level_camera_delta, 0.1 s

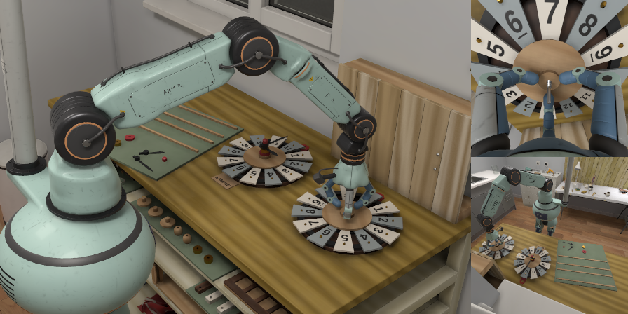R 283 932 1297, 0 100 -1, 17 1 99, 37, tips 0 -27 132, 23 12 132, -24 12 132. Base. Camera 974, 0 51 86, 100 0 0

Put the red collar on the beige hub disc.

R498458502500500500501t500500500i501501500m500501500 B500500500
